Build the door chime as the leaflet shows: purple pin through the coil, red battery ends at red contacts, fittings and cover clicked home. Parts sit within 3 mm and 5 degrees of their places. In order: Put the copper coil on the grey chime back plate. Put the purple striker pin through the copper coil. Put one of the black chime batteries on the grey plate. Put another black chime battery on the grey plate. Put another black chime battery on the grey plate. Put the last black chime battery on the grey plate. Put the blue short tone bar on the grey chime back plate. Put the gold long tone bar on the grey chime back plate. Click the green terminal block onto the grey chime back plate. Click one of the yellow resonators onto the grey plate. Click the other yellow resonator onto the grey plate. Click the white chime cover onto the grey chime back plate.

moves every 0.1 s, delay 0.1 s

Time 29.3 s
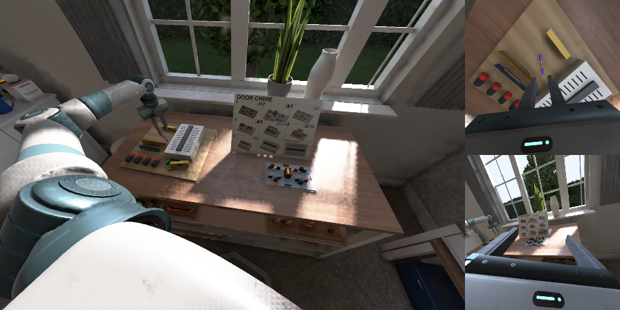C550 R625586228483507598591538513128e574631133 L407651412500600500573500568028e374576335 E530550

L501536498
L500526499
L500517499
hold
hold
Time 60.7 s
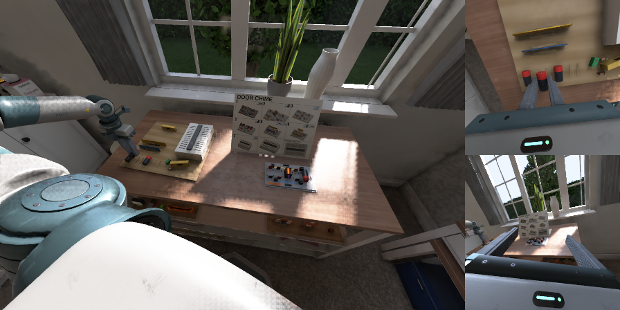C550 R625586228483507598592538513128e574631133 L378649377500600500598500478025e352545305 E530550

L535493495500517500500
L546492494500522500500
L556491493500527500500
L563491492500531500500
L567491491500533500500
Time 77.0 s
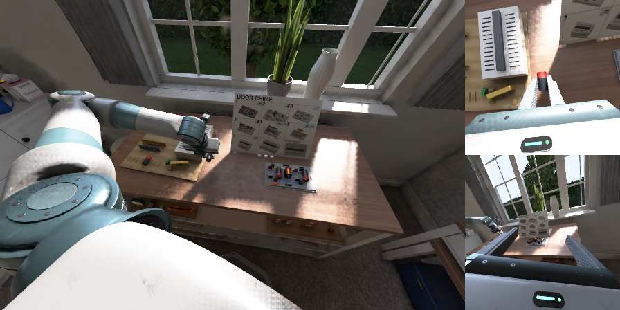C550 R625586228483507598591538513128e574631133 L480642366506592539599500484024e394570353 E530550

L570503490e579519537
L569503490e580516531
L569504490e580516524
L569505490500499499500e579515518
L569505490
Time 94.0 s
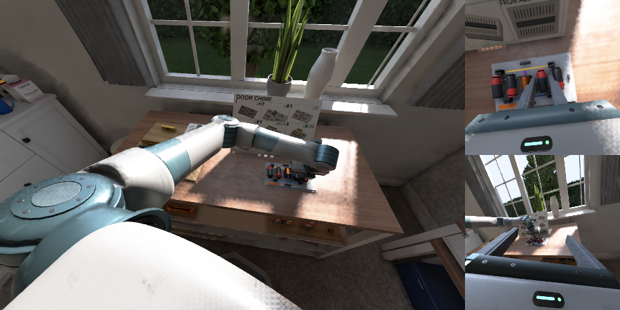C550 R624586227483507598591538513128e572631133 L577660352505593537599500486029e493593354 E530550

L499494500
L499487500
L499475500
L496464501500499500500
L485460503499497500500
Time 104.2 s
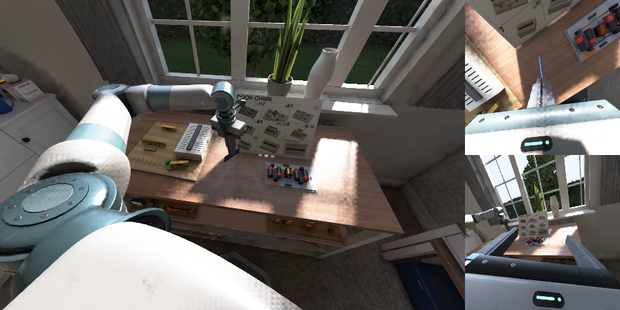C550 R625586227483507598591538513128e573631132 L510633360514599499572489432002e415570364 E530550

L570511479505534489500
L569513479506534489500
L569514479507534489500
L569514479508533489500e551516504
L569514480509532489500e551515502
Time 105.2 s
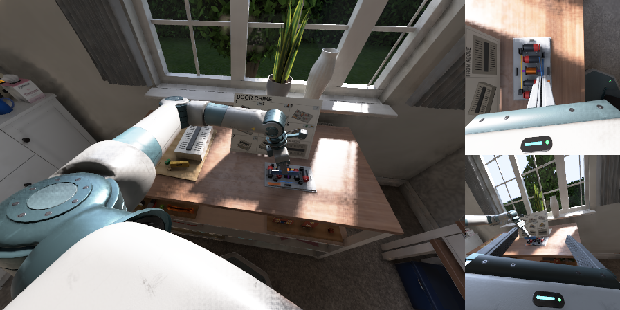C550 R625586227483507598591538513128e573631133 L561644345537593494492497400002e454583367 E530550

hold
hold
hold
hold
hold
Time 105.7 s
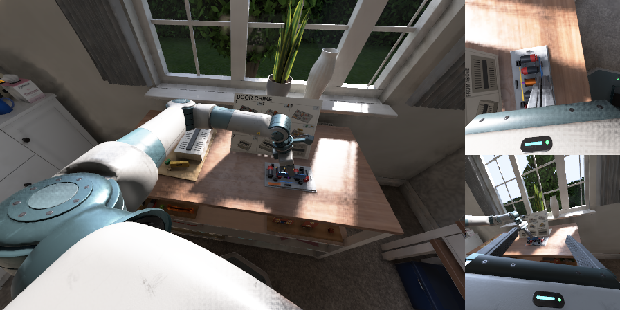C550 R625586227483507598591538513128e573631133 L565645344540591494486500401002e456584367 E530550

hold
L498499500
L497499500
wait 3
L497504500
L495509500
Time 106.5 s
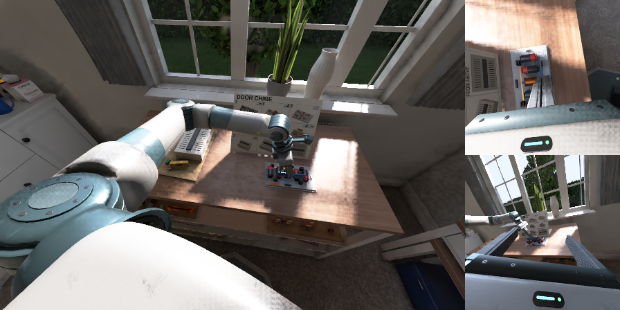C550 R625586227483507598591538513128e573631133 L565646344540591494486500401002e455584367 E530550

L495514500
L497515500
L499511500
L499507499
L499504499
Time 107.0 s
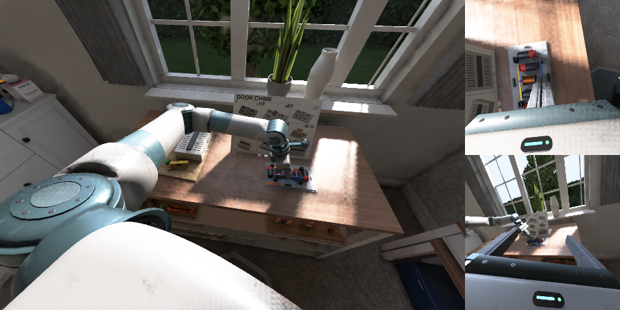C550 R625586227483507598591538513128e573631133 L564651344540591494486500401002e454587366 E530550

L499504499
hold
hold
hold
L499501499
L498500498
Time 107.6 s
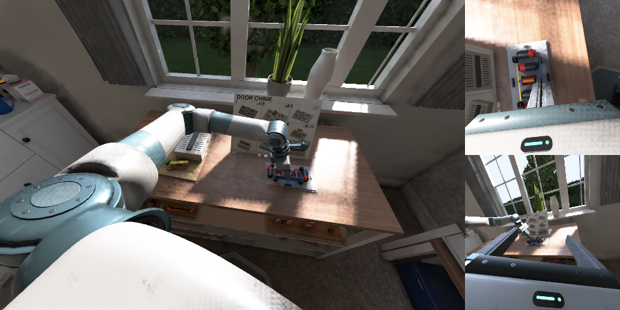C550 R625586227483507598591538513128e573631133 L564652344539592494486500401002e455588366 E530550

L498499500
L498500502
L498500500
L498500498
L499500499
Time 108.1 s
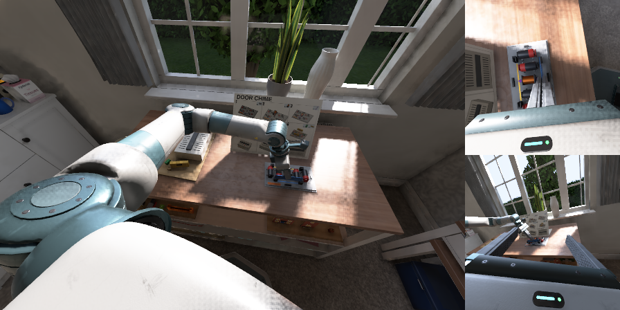C550 R625586227483507598591538513128e573631133 L564651344540592494486500401002e454588366 E530550

L500500501500500500500
L501500500
L501500498
L501500499
L501500501
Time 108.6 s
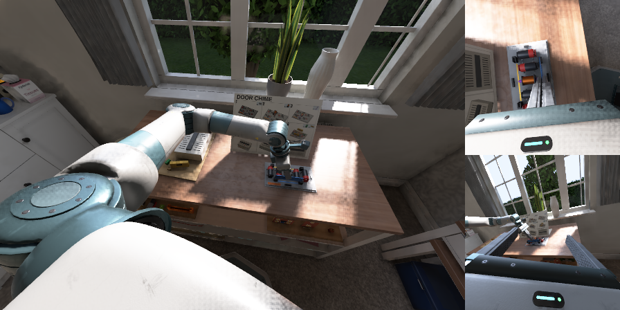C550 R625586227483507598591538513128e573631133 L564652344539592495486500401002e455588366 E530550

L499501501
L498501500
hold
hold
L498501501
L498500501
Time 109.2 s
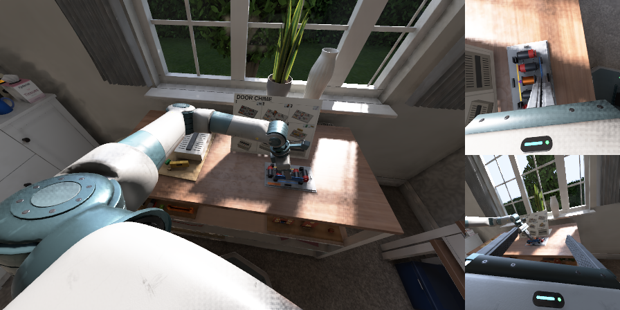C550 R625586227483507598591538513128e573631133 L564652344539592495486500401002e455588366 E530550

L499500499
L499500497
L500500499
L499500501
L499500500
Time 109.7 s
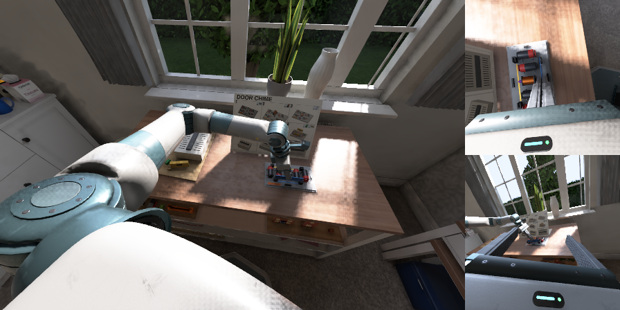C550 R625586227483507598591538513128e573631133 L564652344539592495486500401002e455588366 E530550

L498500499
L497500500
L497500501
L497500500
L497500498
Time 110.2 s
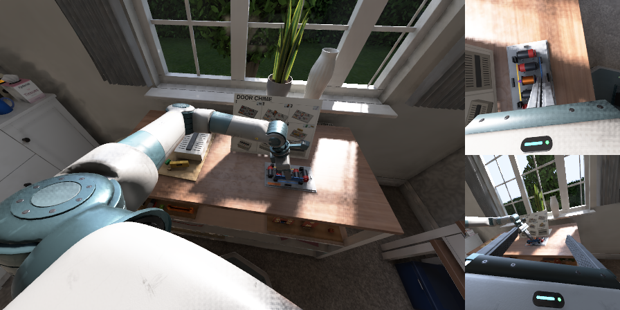C550 R625586227483507598591538513128e573631133 L564652344539592494486500401002e454588366 E530550

L499501498
L500502499
L501502500
hold
hold
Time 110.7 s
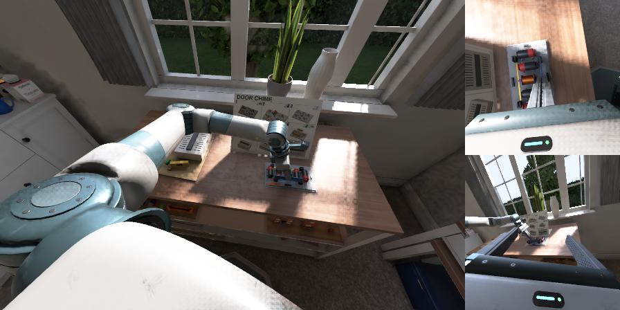C550 R625586227483507598591538513128e573631133 L564652344539592495486500401002e455588366 E530550

hold
L500500499
L499499498
L500499500
L500500502
L501500501
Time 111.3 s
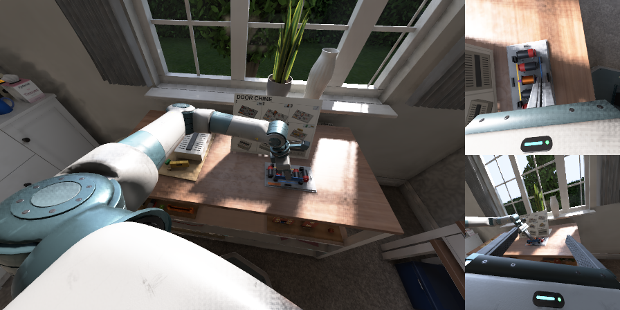C550 R625586227483507598591538513128e573631133 L564652344539592495486500401002e455588366 E530550

L502500499
L500500498
L498500498
L496500499
L495500500
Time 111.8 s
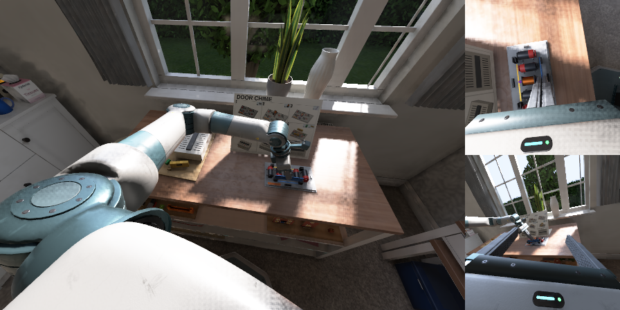C550 R625586227483507598591538513128e573631133 L564652344539592495486500401002e455588366 E530550

L497500501
L500501501
hold
L501502500
hold
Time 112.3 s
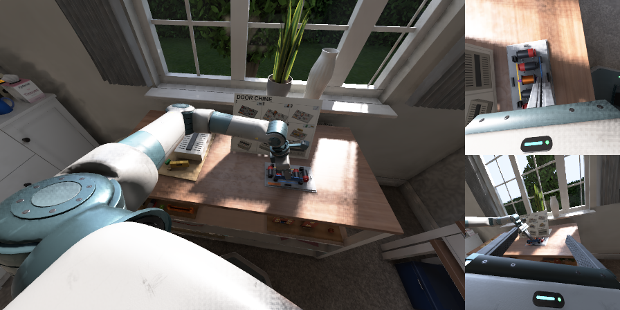C550 R625586227483507598591538513128e573631133 L564652344539592494486500401002e455588366 E530550

hold
L500500501
L500499502
L501499499
L501500497
L501500498
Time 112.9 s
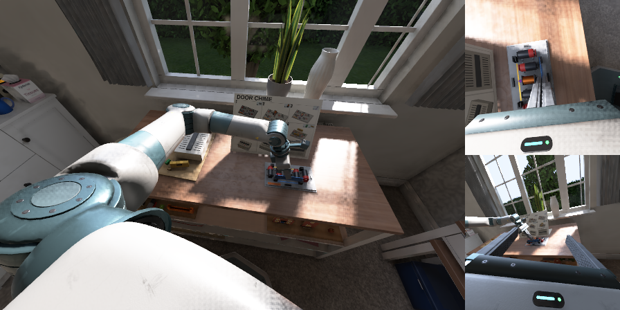C550 R625586227483507598591538513128e573631133 L564652344539592494486500401002e455588366 E530550

L500500501
L498500500
L497500498e498498501
L497500500
L497500502
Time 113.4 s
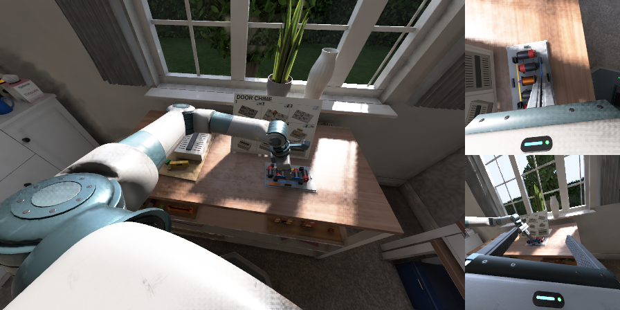C550 R625586227483507598591538513128e573631133 L564651344540592495486500401002e455587366 E530550

L497500501
L497500498
L498501498
L500502499
hold
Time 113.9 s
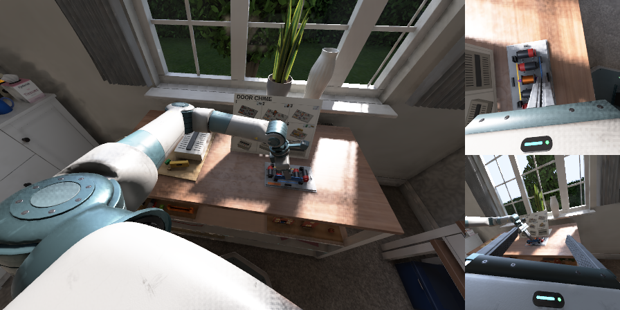C550 R625586227483507598591538513128e573631133 L564651344540592495486500401002e454587366 E530550

hold
hold
L500500498
hold
L499499500
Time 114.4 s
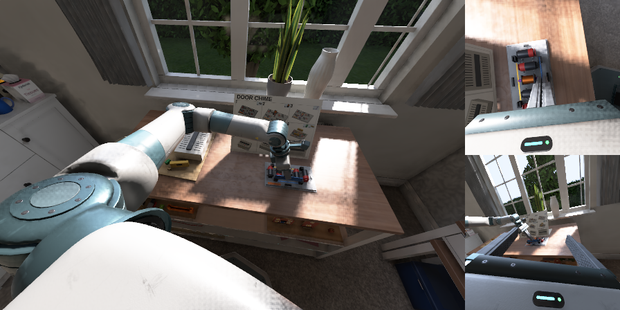C550 R625586227483507598591538513128e573631133 L564651344539592495486500401002e455587366 E530550

L498499502
L498500500
L499500498
L500500499
L501500501
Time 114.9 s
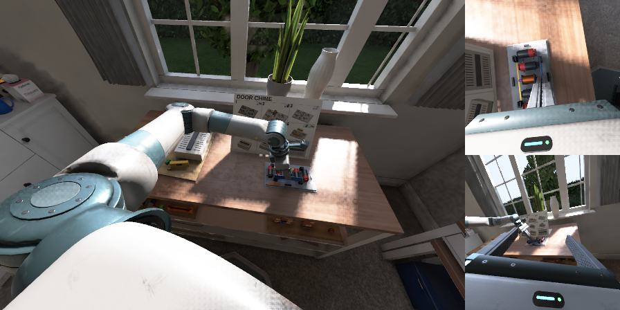C550 R625586227483507598591538513128e573631133 L564651344539592495486500401002e454587366 E530550

L502500500
L502500497
L502500498
L502500501
L500501501
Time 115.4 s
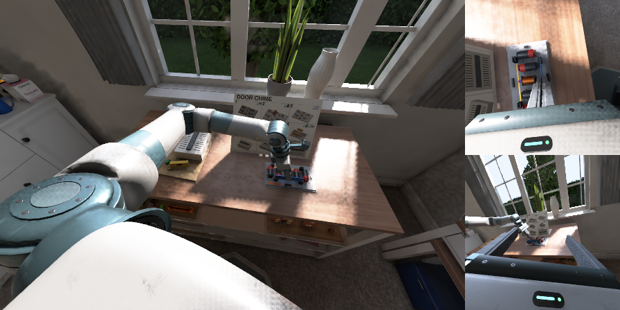C550 R625586227483507598591538513128e573631133 L565651344539592494486500401002e455587366 E530550

L498502500
hold
hold
hold
L497499499
L497496499
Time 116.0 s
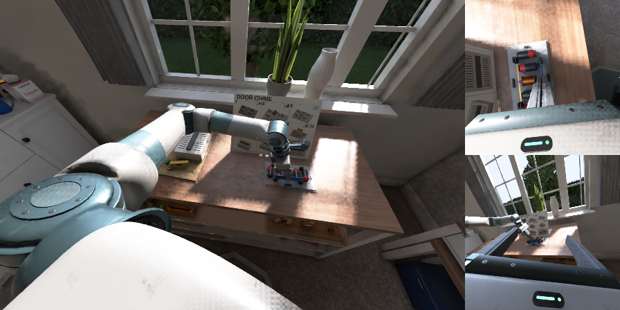C550 R625586227483507598591538513128e573631133 L564651344539592495486500401002e455587366 E530550

L498492500
L499490500
L500491500
L499495499
hold
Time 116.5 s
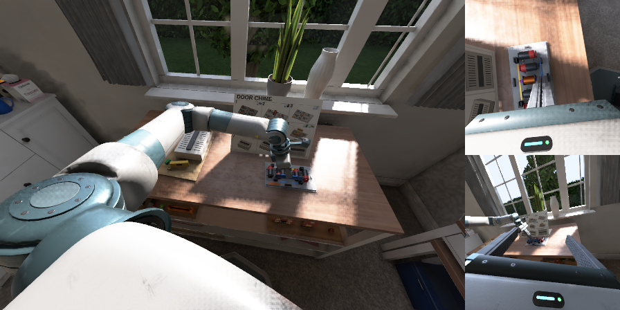C550 R625586227483507598591538513128e573631133 L564649344540592494486500401002e454586366 E530550

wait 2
L498502500
L497505500
L497506500
L498505500
L498504500
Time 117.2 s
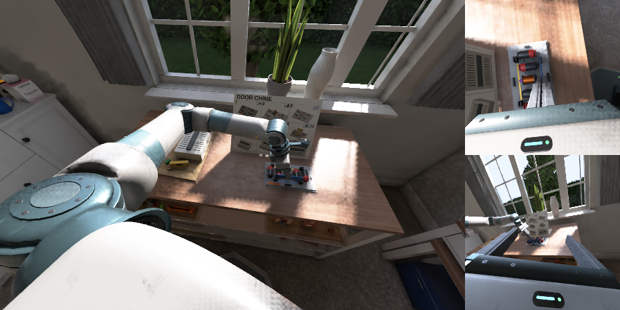C550 R625586227483507598591538513128e573631132 L564651344540592494486500401002e454587366 E530550

L499504499
hold
hold
L499500498
hold
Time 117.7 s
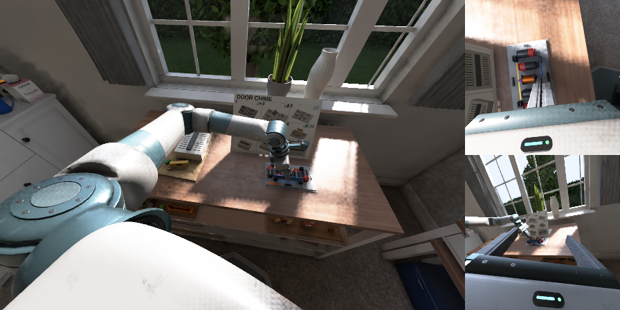C550 R625586227483507598591538513128e573631133 L564651344539592495486500401002e454587366 E530550

L498499500
L498500502
L498500500
L498500498
L499500499
L500500501
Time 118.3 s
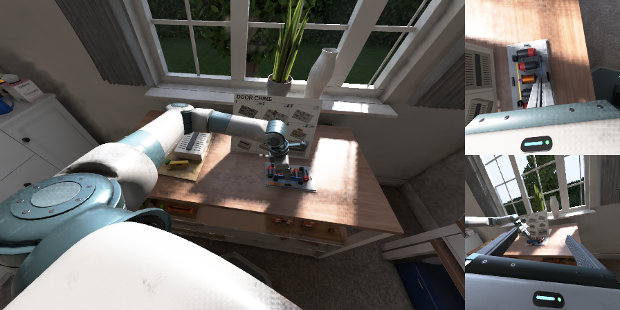C550 R625586227483507598591538513128e573631133 L563651344539592495486500401002e454588366 E530550

L501500500
L501500498
L501500499
L501500500
L500501501
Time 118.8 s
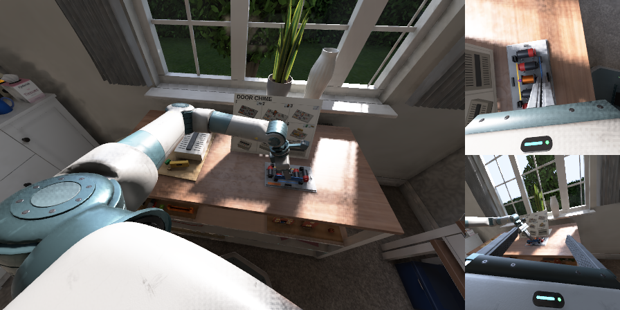C550 R625586227483507598591538513128e573631133 L564651344539592494486500401002e454588366 E530550

L499501500
L498502500
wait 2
L498501501
L498500501
L499500499
L500500497
L500500499
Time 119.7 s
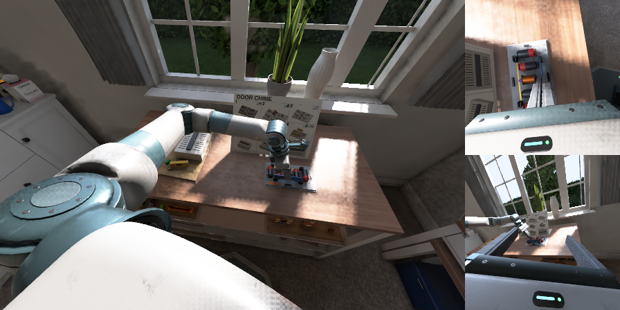C550 R625586227483507598591538513128e573631133 L564651344539592495486500401002e454588366 E530550

L499500501
L498500500
L498500498
L498500499
L498500501
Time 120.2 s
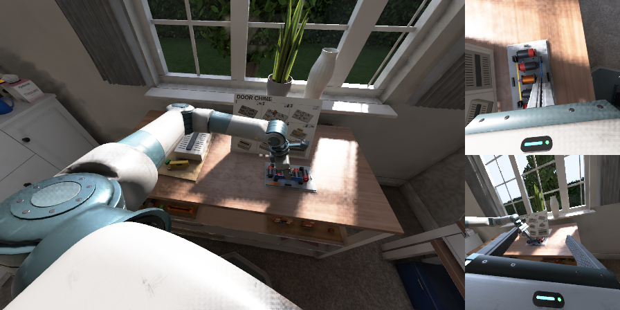C550 R625586227483507598591538513128e573631133 L564651344539592495486500401002e454588366 E530550

L497500501
L497500499
L498501498
L500502499
hold
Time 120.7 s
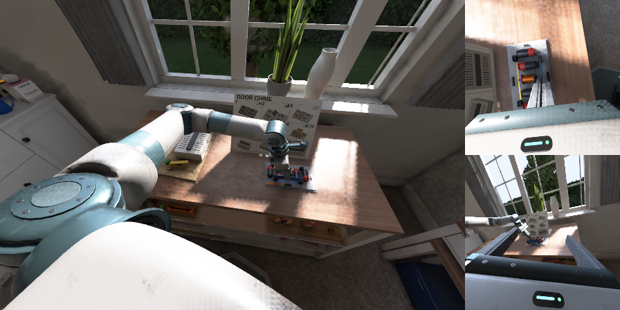C550 R625586227483507598591538513128e573631133 L563651344539592495486500401002e454588366 E530550

hold
hold
L500501498
L500500498
L500500500
L500500502
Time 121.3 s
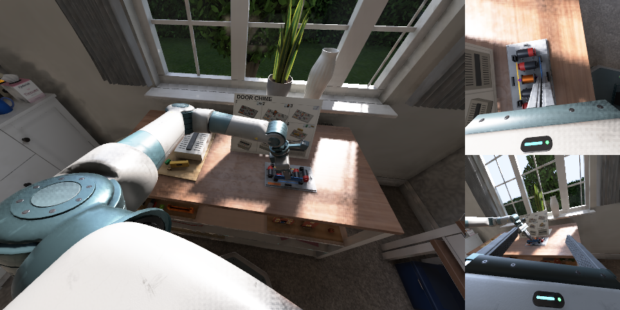C550 R625586227483507598591538513128e573631133 L563651344539592495486500401002e454588366 E530550

L501500501
L502500499
L501500498
L498500498
L496500499e495497501
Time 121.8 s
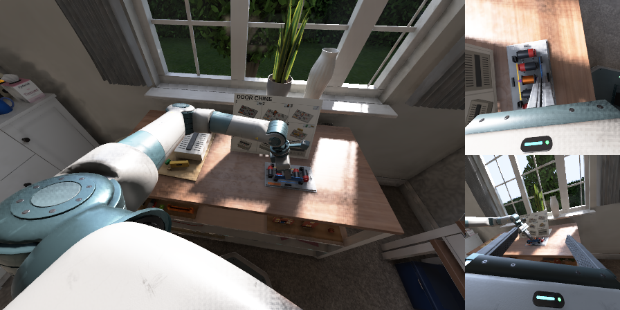C550 R625586227483507598591538513128e573631133 L564651344539592495486500401002e454588366 E530550

L495500500
L497500501
L500501501
hold
L501502500
